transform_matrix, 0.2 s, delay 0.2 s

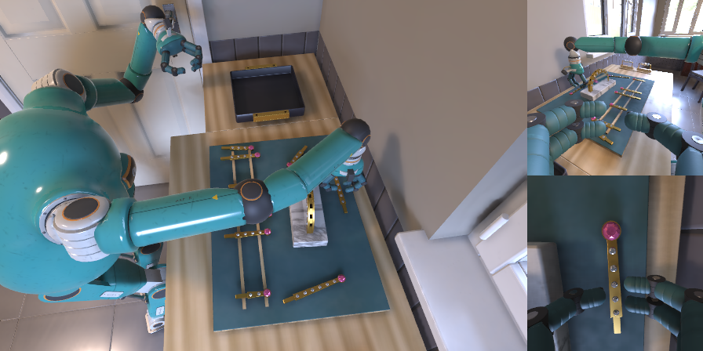R 692 -267 28, 2 -1 -100, 94 -34 2, 18, tips 0 -18 129, 12 17 131, -12 17 130. L 422 162 250, 13 -97 -22, -99 -12 -4, 18, tips 0 18 130, 12 -17 130, -12 -17 130. Base. Camera 264 -666 853, 24 53 -81, 90 -44 -2
right matrix: 0.341 0.940 0.019 0.692 0.940 -0.340 -0.012 -0.267 -0.005 0.022 -1.000 0.028; gripper: 0.018; thumb: 0.000 -0.018 0.129; index: 0.012 0.017 0.131; middle: -0.012 0.017 0.130
left matrix: -0.013 -0.992 0.128 0.422 -0.226 -0.122 -0.967 0.162 0.974 -0.041 -0.222 0.250; gripper: 0.018; thumb: 0.000 0.018 0.130; index: 0.012 -0.017 0.130; middle: -0.012 -0.017 0.130
base: 0.000 0.000 0.000

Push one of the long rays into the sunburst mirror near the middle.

right matrix: 0.340 0.940 0.021 0.693 0.940 -0.340 -0.011 -0.267 -0.003 0.023 -1.000 0.014; index: 0.012 0.017 0.130
left matrix: -0.013 -0.992 0.128 0.421 -0.226 -0.122 -0.967 0.162 0.974 -0.042 -0.222 0.250; thumb: 0.000 0.019 0.130; index: 0.012 -0.016 0.130; middle: -0.012 -0.016 0.130
